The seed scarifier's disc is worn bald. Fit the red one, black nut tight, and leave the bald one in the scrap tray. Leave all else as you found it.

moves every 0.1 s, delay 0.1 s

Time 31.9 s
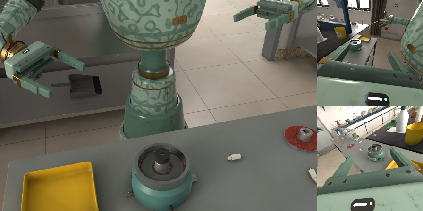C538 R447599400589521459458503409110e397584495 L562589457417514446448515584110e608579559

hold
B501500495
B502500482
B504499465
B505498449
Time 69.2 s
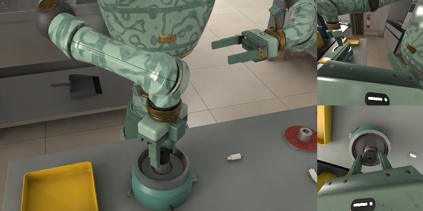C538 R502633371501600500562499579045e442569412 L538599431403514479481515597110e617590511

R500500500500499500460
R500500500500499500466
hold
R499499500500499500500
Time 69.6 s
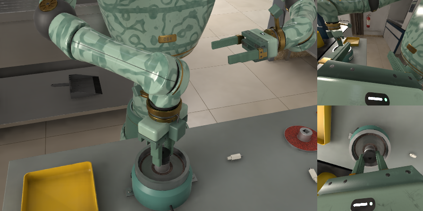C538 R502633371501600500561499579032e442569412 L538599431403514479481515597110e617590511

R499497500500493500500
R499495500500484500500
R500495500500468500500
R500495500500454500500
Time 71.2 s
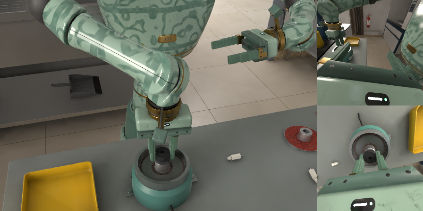C538 R501633372500600501406500467032e442557409 L538599431403514479481515597110e617590511

R501495497500445499500
R502495497500446499500
R502495497500446499500
R502495497500446499500
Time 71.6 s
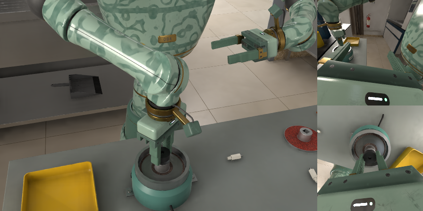C538 R501632372500600500457500410032e443555408 L538599431403514479481515597110e617590511

R503495498500446499500
R503495498500445499500
R503495498500445499500
R503495499500446500500
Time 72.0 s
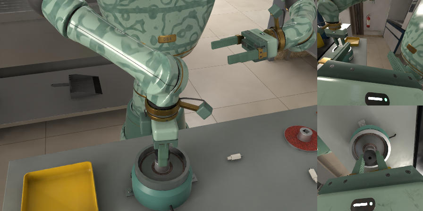C538 R501632372500600500533500406032e443552408 L538599431403514479481515597110e617590511

R503495499501446500500
R503495499501445500500
R502497500500446499500
R502499500500449499500
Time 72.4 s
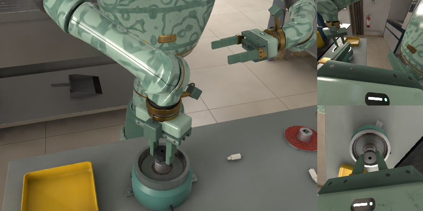C538 R501632371500600500590500456032e445550408 L538599431403514478481515597110e617590511

R501499500500467500500
hold
hold
hold
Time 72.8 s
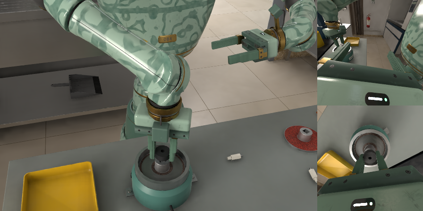C538 R502631371500600500599500483032e445549408 L538599431403514478481515597110e617590511

R501489501
R499479502
R490476508500504499500e479487498
R479481515500508500500
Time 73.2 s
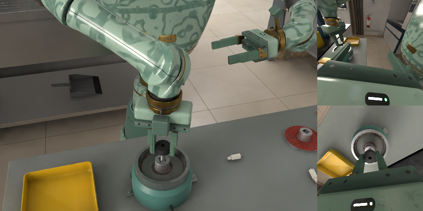C538 R500625373500600500598500481032e441545407 L538599431403514478481515597110e617590511

R472489518500513500500
R471496520501517500500
R471500520501519500500
R472502520500520501500
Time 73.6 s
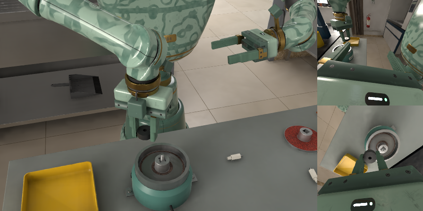C538 R488622380501600500592499460032e426542408 L538599431403514479481515597110e617590511

R472504520500520501500
R472506520500519500500
R473511519501519500500
R477516517501519500500
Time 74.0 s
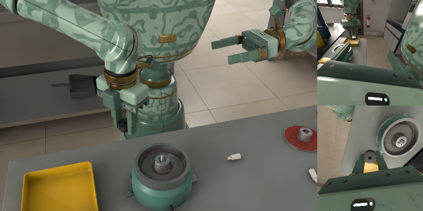C538 R477625388500600500577499436032e413544412 L538599431403514479481515597110e617590511

R482523513500519500500
R487529510500519501500
R493532505500519501500
R497533502500518500500
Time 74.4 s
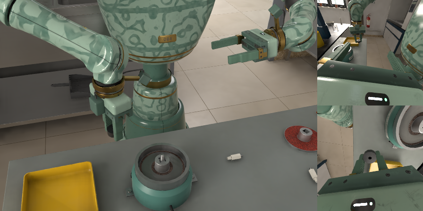C538 R471637392499600500556500417032e410551414 L538599431403514479481515597110e617590511

R499534501500519500500
R499533501499518500500
R500529501499515500500
R500525500499511500500
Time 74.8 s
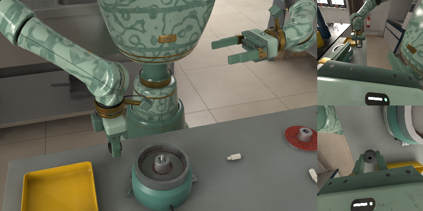C538 R471651393499600500533500406032e412560415 L538599431403514479481515597110e617590511

R500519500500507500500
R500513500
hold
hold
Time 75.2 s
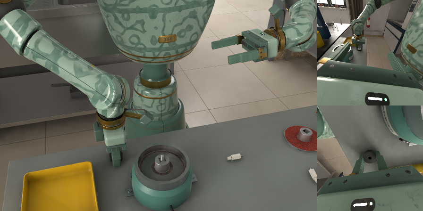C538 R471657392499600500527500404032e414564415 L538599431403514479481515597110e617590511

hold
R500501501500500500527
hold
hold
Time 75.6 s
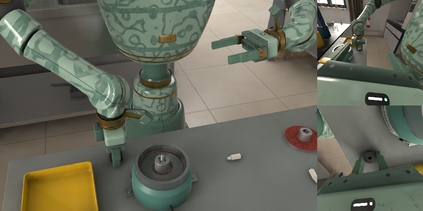C538 R471657393499600500527500404060e414564416 L538599432403514479481515597110e617590511

hold
R500499499
R501491499499503497500
R502481499499508495500
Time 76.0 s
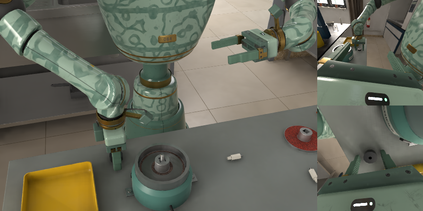C538 R471656392501600500525499403059e413564416 L538599431403514479481515597110e617590511

R502471500498512493500
R502467500498514491500
R502463499498515490500
R503463499498515490500
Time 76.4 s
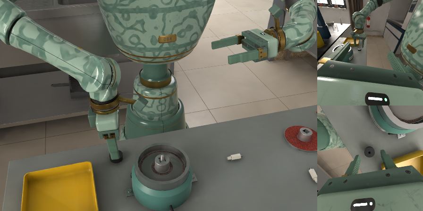C538 R472642392513599495506495400059e403559419 L538599431403514479481515597110e617590511

R504461498498516490500
R505462497498516489500
R510465494498515489500
R516469489497515490500
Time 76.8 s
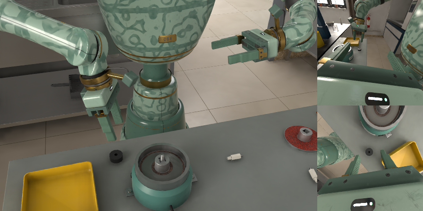C538 R474626391526596488482492402059e395555423 L538599431403514479481515597110e617590511

R523477483497516490500
R530485480498516490500
R532494478498516490500
R533498477497516490500
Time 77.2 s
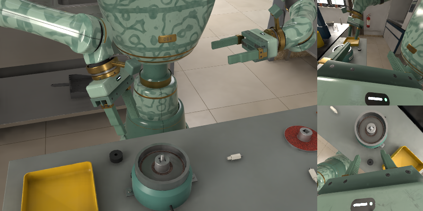C538 R486619383535591478458494409059e400556420 L538599431403514479481515597110e617590511

R533501477497516489500
R532501477497515489500
R528502479497514491500
R523501483497512493500
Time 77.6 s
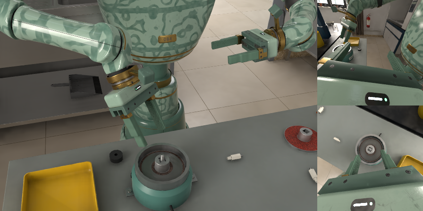C538 R499620373542584466439499421059e409563417 L538599431403514478481515597110e617590511

R514500490498507495500
R505500497
hold
hold
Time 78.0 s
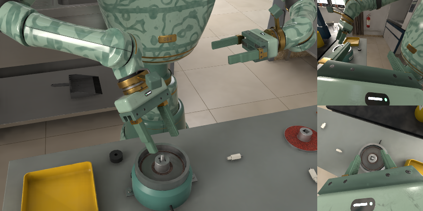C538 R503620370543582462434500425059e412565417 L538599431403514479481515597110e617590511

hold
R499513501e501504501
R499527501e503510502
R499535502
R499535501
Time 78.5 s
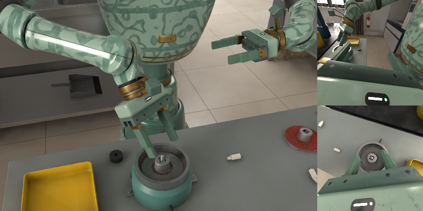C538 R503627371543582462434500425059e413569418 L538599431403514479481515597110e617590511

R500526501
R500516501
R500507501
hold
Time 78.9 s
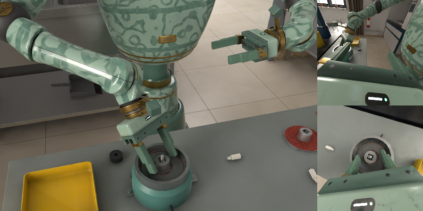C538 R502637371543582462434500425059e414573419 L538599431403514478481515597110e617590511

hold
hold
hold
R499499500500500500460
R499499500500500500460
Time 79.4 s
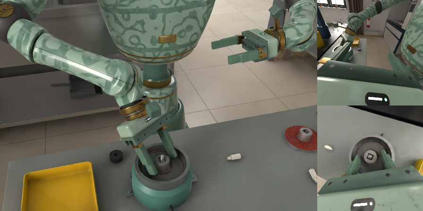C538 R502638371543582462434500425045e414573419 L538599431403514479481515597110e617590511

R500499500500500500460
R500500501500500500490
R500498501500500500490
R500490500500500500490
R500480500
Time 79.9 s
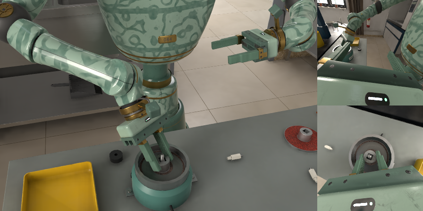C538 R502637371543582462434500425033e414573419 L538599431403514479481515597110e617590511

R500474500
R499471500
R492468499500501500500
R481467496500502500500
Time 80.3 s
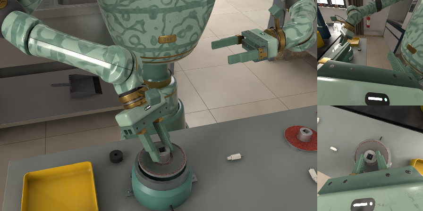C538 R502626371543582462434500425033e411567418 L538599431403514479481515597110e617590511

R464475492500505500500
R450487490500509500500
R443496489500511500500e464489519
R442499488500512500500e467489520
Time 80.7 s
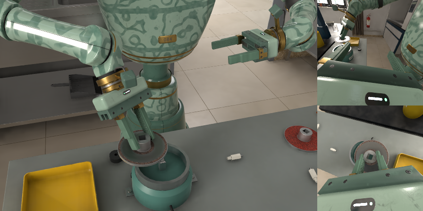C538 R486618367539582458427500432033e398561423 L538599431403514479481515597110e617590511

R442501488500512500500e469491521
R443504489500511500500e472492521
R444511489500511500500
R447518489500512501500
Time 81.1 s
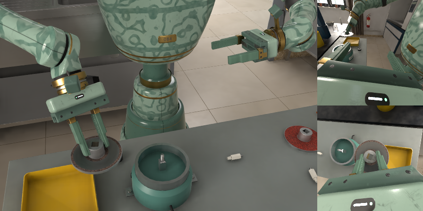C538 R461619362532582452417501445033e386558432 L538599431403514479481515597110e617590511

R456531492500512501500
R467539494499511500500
R481539497499509500500
R492531499500507500500
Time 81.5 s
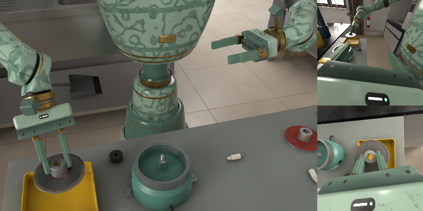C538 R444633358524582448409500459033e384563435 L538599431403514478481515597110e617590511

R499518500
hold
hold
R500499501
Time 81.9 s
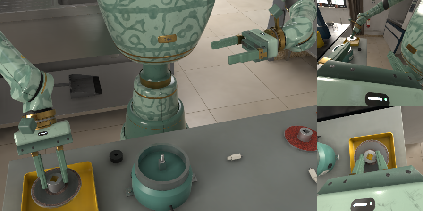C538 R443640358521582447407500463033e385565435 L538599431403514479481515597110e617590511

hold
hold
R501509500
R501519499
R501524499
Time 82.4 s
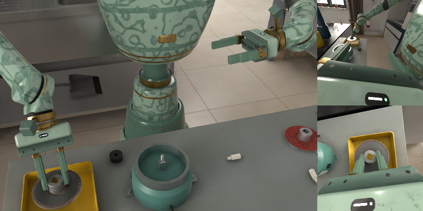C538 R444644358521582447407500463033e387567435 L538599431403514478481515597110e617590511

R501523500
R500517501
R500511501
hold
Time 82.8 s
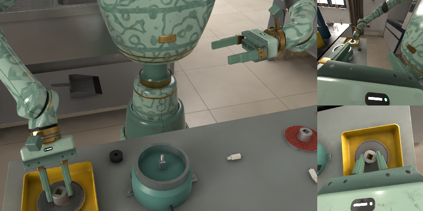C538 R444652358521582447407500463033e390572434 L538599431403514479481515597110e617590511

R500501501
hold
hold
R500500500500500500525 L500500500500500500460
L500500500500500500460
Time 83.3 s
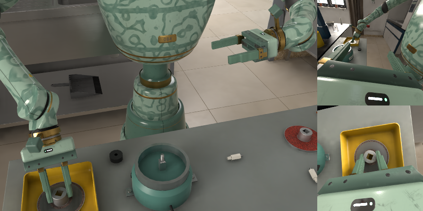C538 R444652358521582447407501463040e390572434 L538599431403514478481515597093e617590511

L500499500500500500467
hold
hold
L500500501
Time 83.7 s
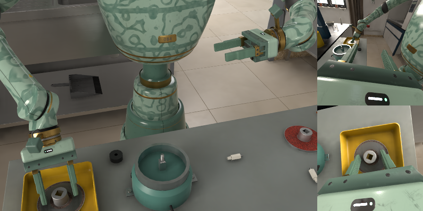C538 R444652358521582447407501463058e390572434 L538599431403514478481515597070e617590511

hold
hold
Le504494498
L499499500e512484494
